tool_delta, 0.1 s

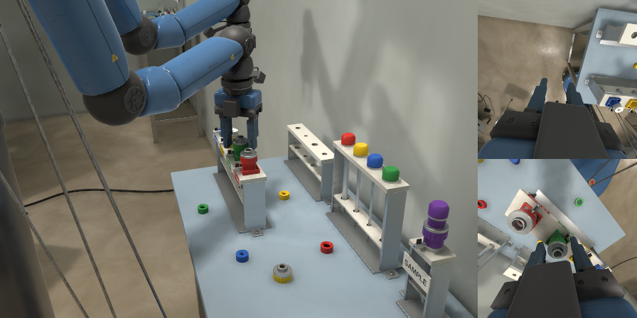R -15 416 965, 0 100 0, -92 0 39, 51. L -11 358 1335, 0 100 -1, 17 -1 -98, 40. Base. Camera 584, -2 43 90, 100 4 0

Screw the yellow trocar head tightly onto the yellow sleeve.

R500500489 L500500500 B500500500
